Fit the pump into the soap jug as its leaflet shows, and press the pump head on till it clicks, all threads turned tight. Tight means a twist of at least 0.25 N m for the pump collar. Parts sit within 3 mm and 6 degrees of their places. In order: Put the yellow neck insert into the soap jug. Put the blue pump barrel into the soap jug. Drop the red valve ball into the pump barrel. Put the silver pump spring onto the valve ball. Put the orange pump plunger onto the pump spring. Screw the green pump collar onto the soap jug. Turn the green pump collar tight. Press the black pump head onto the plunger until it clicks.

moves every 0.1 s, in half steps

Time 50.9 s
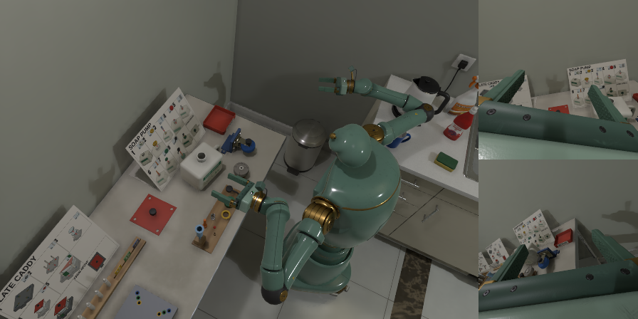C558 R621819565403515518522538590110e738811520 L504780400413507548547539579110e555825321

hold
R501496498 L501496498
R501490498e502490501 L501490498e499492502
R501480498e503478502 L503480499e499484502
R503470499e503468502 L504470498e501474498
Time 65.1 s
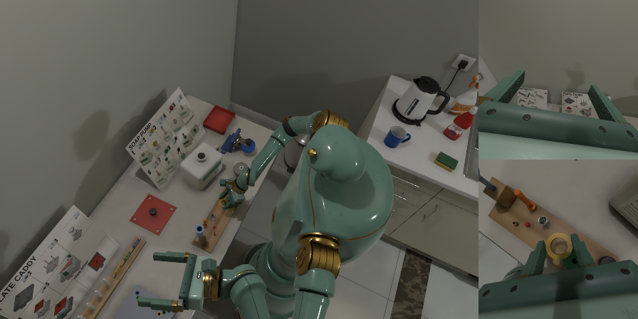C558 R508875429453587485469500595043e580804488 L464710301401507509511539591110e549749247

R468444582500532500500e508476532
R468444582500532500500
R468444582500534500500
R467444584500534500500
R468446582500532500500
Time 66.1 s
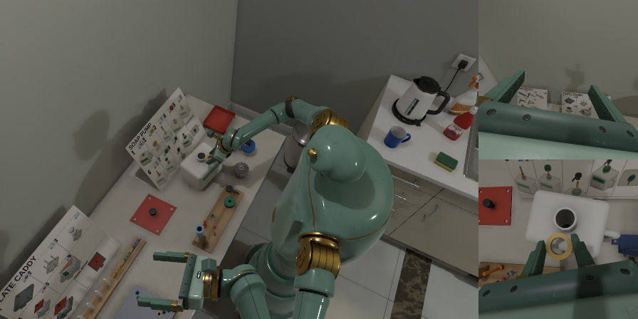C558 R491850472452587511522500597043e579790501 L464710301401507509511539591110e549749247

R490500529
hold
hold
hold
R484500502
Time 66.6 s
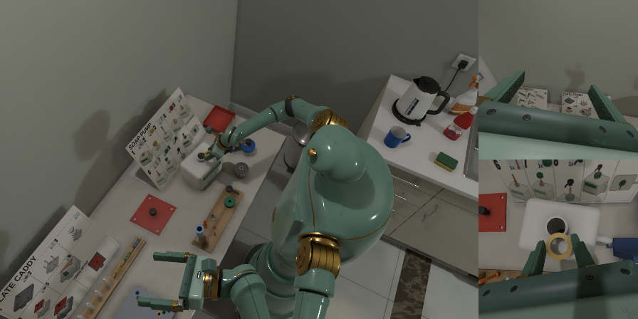C558 R490850476452587512524500597043e579789502 L464710301401507509511539591110e549749247

R470500506
R463500509
R466502509
R475504505
R488510504
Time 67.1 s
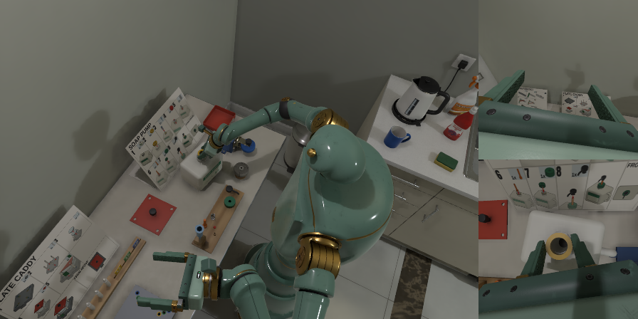C558 R481851478452587512524500597043e573790499 L464710301401507509511539591110e549749247

R497512501
R500510500
R500510500
R500512500
hold
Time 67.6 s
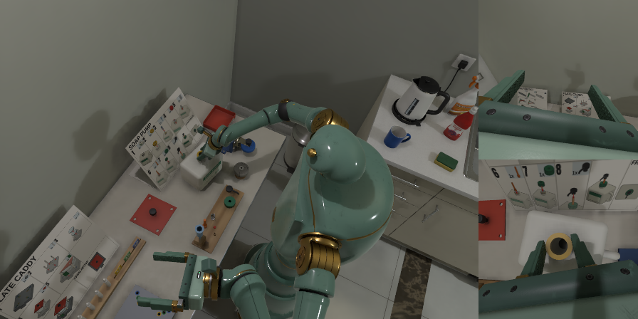C558 R481855478452587512524500597043e572792498 L464710301401507509511539591110e549749247

hold
hold
hold
R500500500500500500510
R500500500500500500509
hold
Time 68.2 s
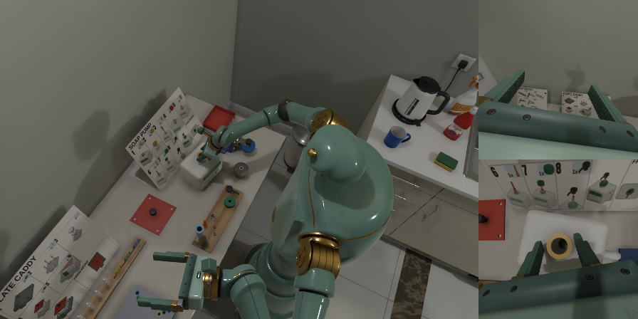C558 R481855478452587512524500597052e572792497 L464710301401507509511539591110e549749247

hold
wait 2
R501476484500496500500
R501458462500492500500
R502464432499486502500
R501482403499478502500e486520477
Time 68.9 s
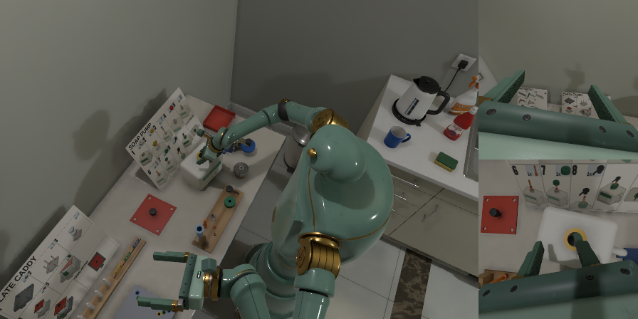C558 R481849467451587508517500599052e571791498 L464710301401507509511539591110e549749247

R501492388500476500500
R501494388500476500500
R501492388499476502500
R504492388499474502500
R503492390501474503500
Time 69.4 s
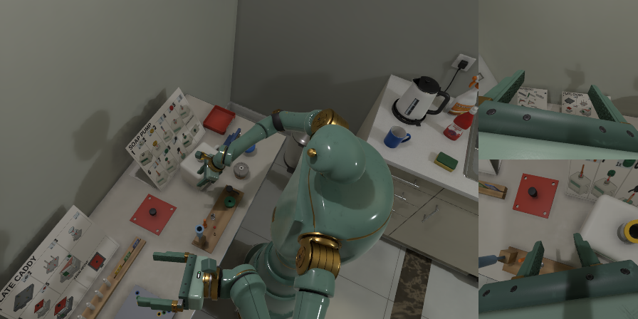C558 R482847438449586497494500600052e565797488 L464710301401507509511539591110e549749247

R503492390501476503500
R502492391499476502500
R504494388499476502500
R504492388499476502500e467516440
R503492390500476500500e468514436
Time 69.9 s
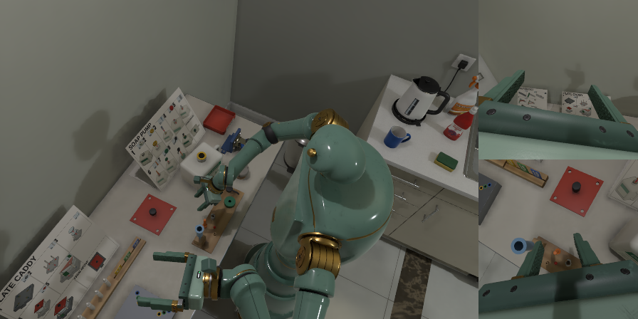C558 R482845409450585486472500596052e556802474 L464710301401507509511539591110e549749247

R503494392500476500500e468510436
R503500392499476502500
R503512416499482502500
R502522446499490502500
R502518475
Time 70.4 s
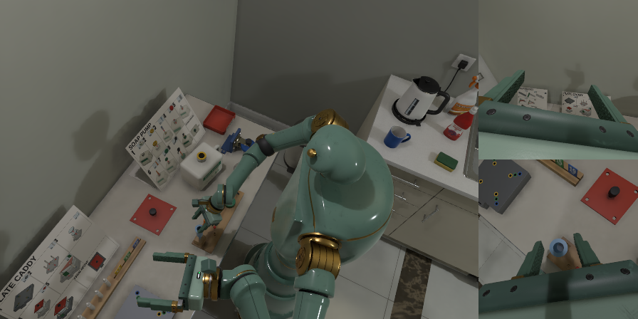C558 R483848387452585478458500591052e550804460 L464710301401507509511539591110e549749247

hold
R502500501500498500500
hold
hold
R504518501498500499497
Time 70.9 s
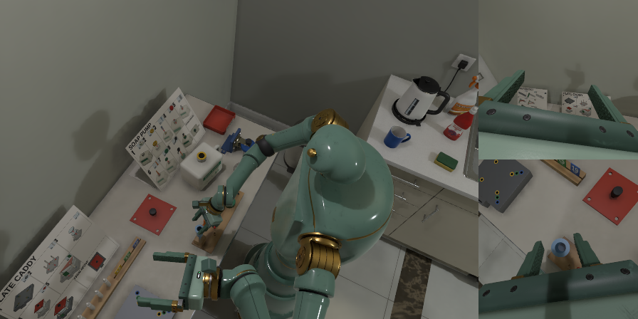C558 R483848387452585478457500590052e550804459 L464710301401507509511539591110e549749247

R506536502
R505544503
R503536502
R503522499
hold
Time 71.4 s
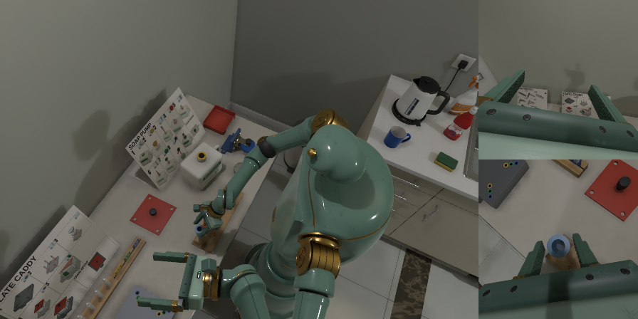C558 R484857387453585477457500590049e551806459 L464710301401507509511539591110e549749247

hold
R500498500500500500493
hold
hold
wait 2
R500500500499500502493
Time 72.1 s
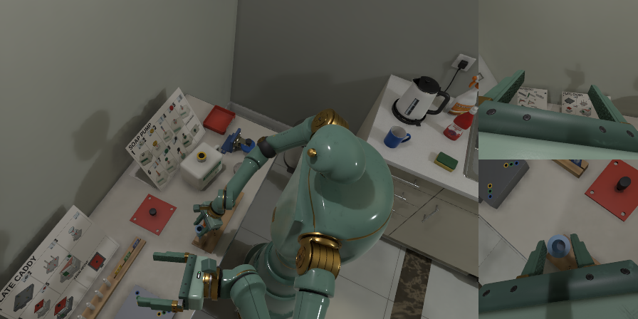C558 R484857387453585477457500590037e551806459 L464710301401507509511539591110e549749247

hold
R502500501500500500493
hold
R502500501500500500493
R500500500500500500504
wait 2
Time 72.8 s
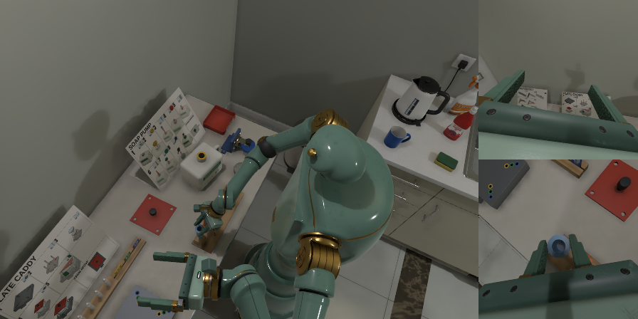C558 R484857387452585477457501590037e552806459 L464710301401507509511539591110e549749247

hold
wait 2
R500470500
R500438500
R500414500
R501402503501502498500e482484505
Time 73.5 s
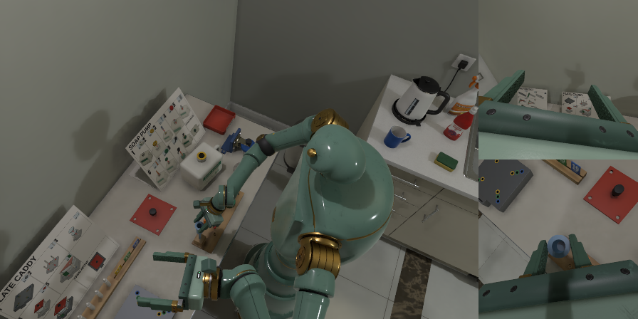C558 R484846387452585477457501590037e550804460 L464710301401507509511539591110e549749247

R502398518501506498500
R503406535500510500500
R503424564500516500500
R506446585501520498500
R508464601500524500500
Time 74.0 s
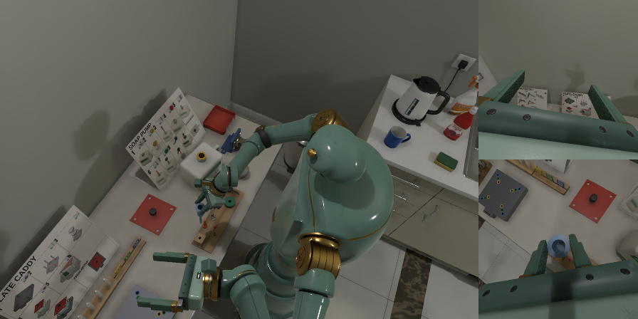C558 R485825400450585482467501594037e548799469 L464710301401507509511539591110e549749247

R508480605500526500500e534492561
R510488609501526498500e540494560
R511490608501526498500
R509490611500528500500
R509490611500528500500
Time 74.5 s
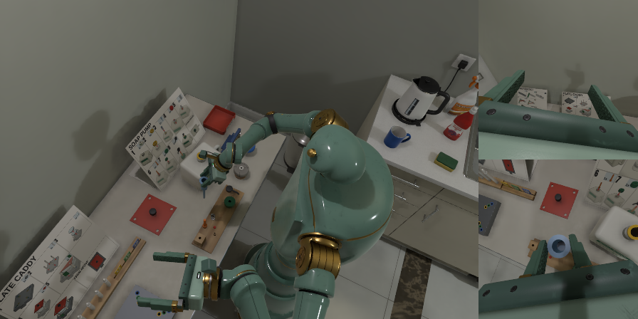C558 R487821428447585494490501600037e558796485 L464710301401507509511539591110e549749247

R510490609501528498500
R510490609501528498500
R509490606500526500500e546476547
R511488608502524501500
R512486606502522501500
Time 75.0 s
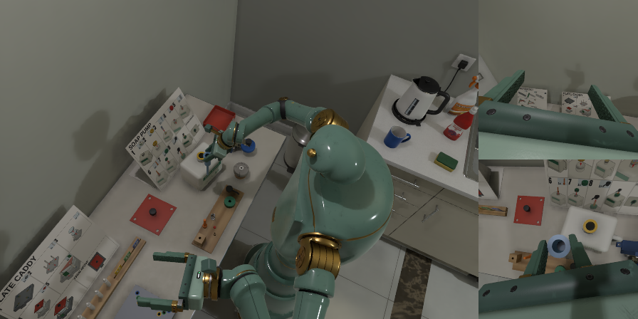C558 R489819456448585507514501599037e570789499 L464710301401507509511539591110e549749247

R510484602500520500500
R507484584501514498500
R506486561
R503490533502502501500
hold
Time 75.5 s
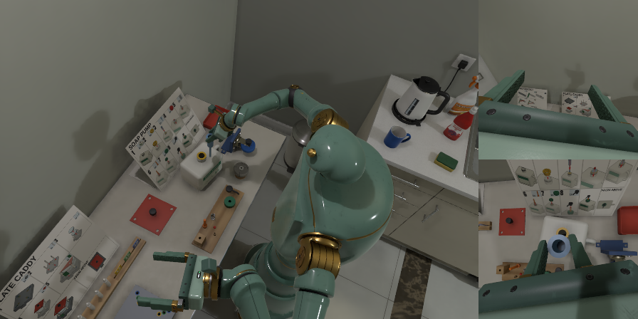C558 R491815475449585513524500597037e579780507 L464710301401507509511539591110e549749247

hold
hold
R468502508498500499500
R440512516
R444548513498500499500
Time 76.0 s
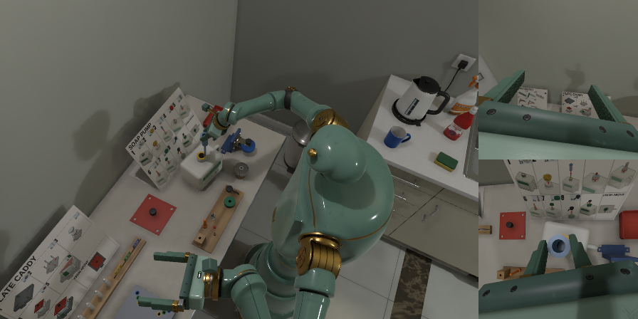C558 R485816477449585512524501597037e574782505 L464710301401507509511539591110e549749247

R470584506
R492602502e510544473
R502596501e514540475
R503574499
R501554498
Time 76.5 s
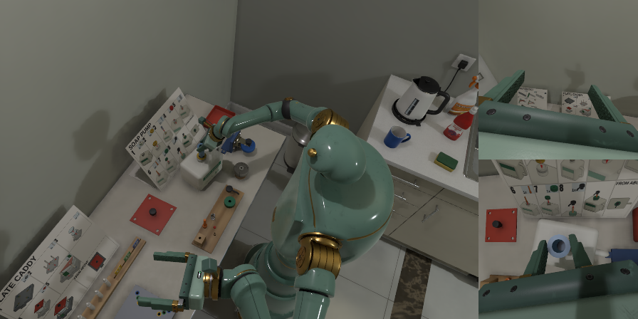C558 R481838478449585512524501597037e575791499 L464710301401507509511539591110e549749247

R501550498
R503556499
R503556499
R503552499500500500511
R501532498
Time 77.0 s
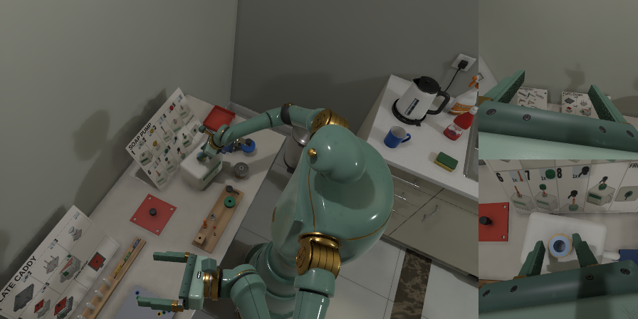C558 R481854478450586512524501597048e576795496 L464710301401507509511539591110e549749247

R500510500
hold
hold
hold
R502468497
R504444486500498500497
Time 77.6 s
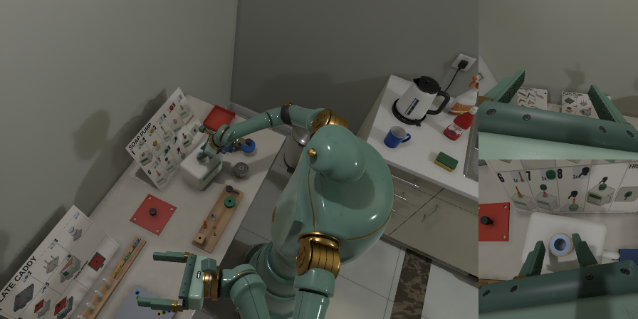C558 R481850477449585512524501597048e576795496 L464710301401507509511539591110e549749247

R512464453500494500500
R520504418500490500500
R525532399500488500500e501540462
R524538401501488498500
R525540399501486498500
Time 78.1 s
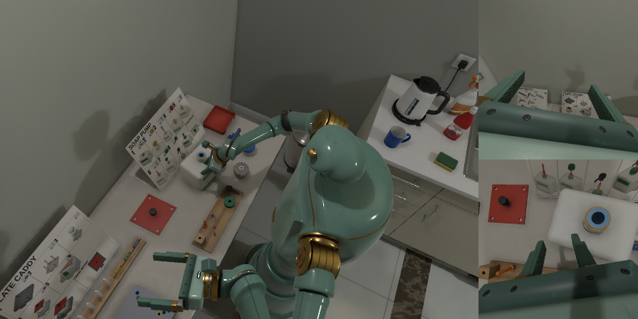C558 R486853455449586508515500599045e576800491 L464710301401507509511539591110e549749247

R525540399500486500496
R525542399500488500500
R525542399500488500500
R526540402500486500500
R526540402500486500496
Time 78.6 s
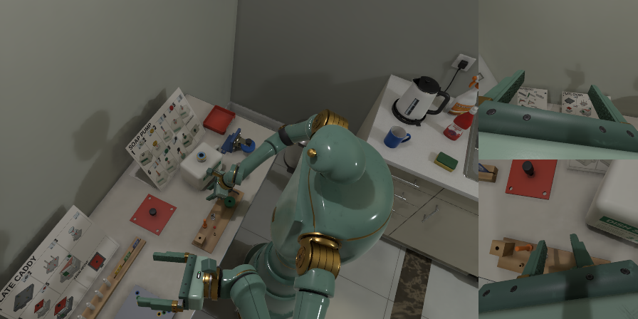C558 R493864429448586502503500600037e575809478 L464710301401507509511539591110e549749247

R526542402500488500500
R526544405500488500500e502528439
R522552412500488500500
R521562423498490499500
R515564448498494499500
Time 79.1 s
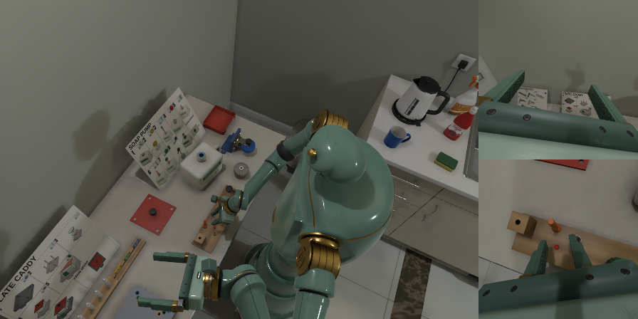C558 R499879406449586496493500600037e574816462 L464710301401507509511539591110e549749247

R508554474499496502500
R503532492
hold
hold
hold
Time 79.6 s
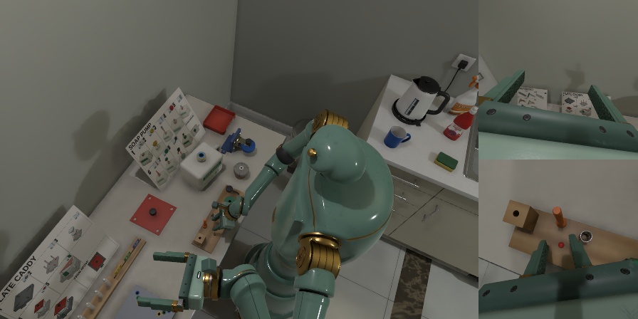C558 R500884404448586496492500600037e573817459 L464710301401507509511539591110e549749247

R499518502500500500495
R496534502
R498540503500500500495
R499534502
R502520501500500500495
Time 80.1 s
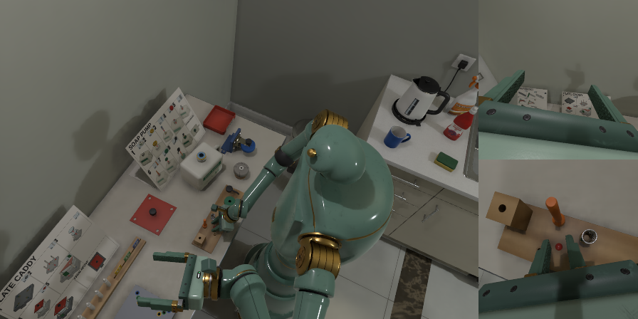C558 R499893405448586496492500600021e572817456 L464710301401507509511539591110e549749247

hold
hold
R500500500500500500495
R500500500
R500500500500500500495
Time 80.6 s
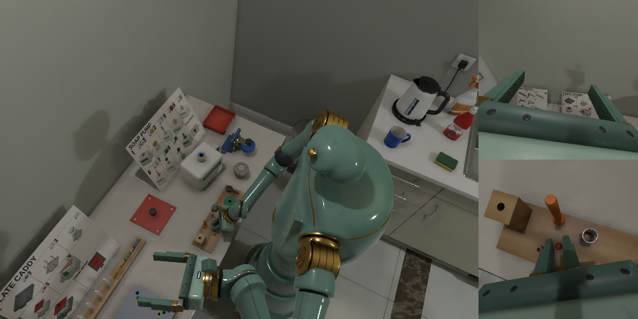C558 R499893404448586496492500600017e572817456 L464710301401507509511539591110e549749247

hold
R500500500500500500496
hold
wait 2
R499470502
R499440509500502500500
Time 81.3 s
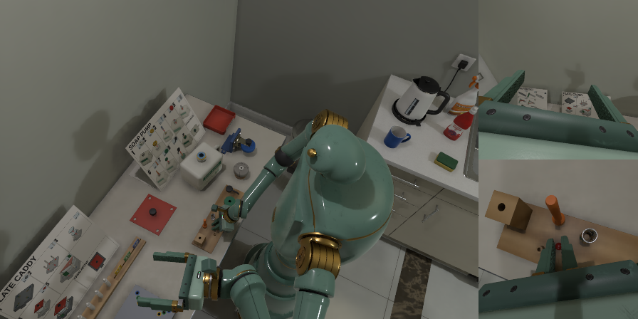C558 R499891404448585496492500600012e572817457 L464710301401507509511539591110e549749247

R494430534500506500500
R491436561500510500500
R485442581500512500500
R484446590500512500500
R483450592500512500500
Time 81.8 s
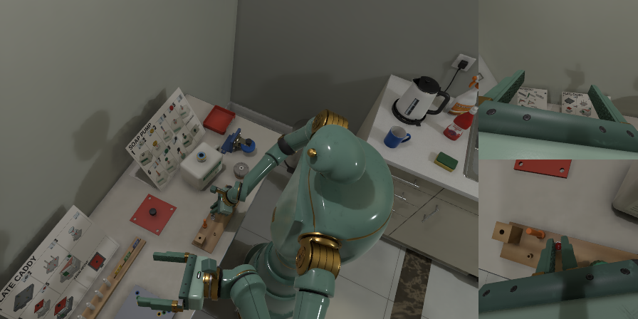C558 R496874420448585499500501600012e575813471 L464710301401507509511539591110e549749247

R486452591500514500500
R486450591502514501500e512476548
R484450590502514501500e513474546
R484452590500514500500e508472546
R484452590500514500500
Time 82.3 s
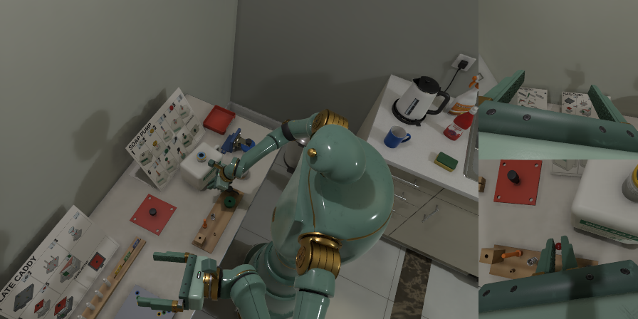C558 R493861444448585506512501599012e578806484 L464710301401507509511539591110e549749247

R486452591500512500500
R485454593500512500500
R485462596502512501500
R485470593502510501500
R487484578500506500500
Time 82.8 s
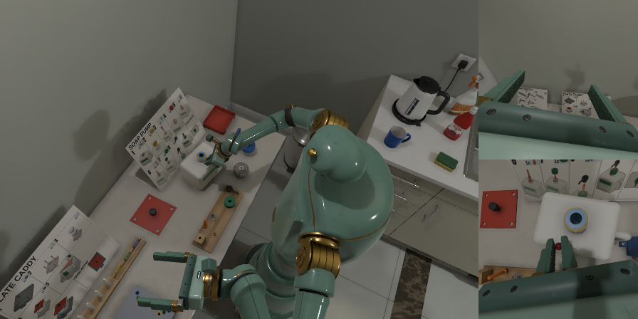C558 R488851468449585512523500597012e580796496 L464710301401507509511539591110e549749247

R491494558500504500500
R495500533
hold
hold
hold
hold
